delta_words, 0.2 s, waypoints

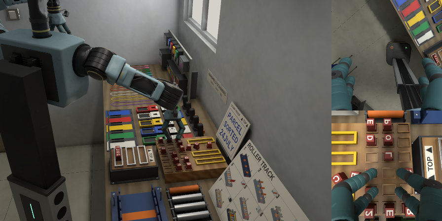R 54 836 1234, 7 89 -45, -98 -1 -17, 30, tips 19 -23 131, 19 23 131, -19 22 131, -19 -23 131. L -510 447 1473, 0 100 0, 91 0 -42, 112, tips 19 66 131, 19 -66 131, -19 -66 131, -19 66 131. Base. Camera 911, 1 49 87, 100 -2 0

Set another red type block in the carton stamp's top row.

R right 37 down 16 away 16 tipaway 0i500500500m500500500r500500500 L left 1 B500500500
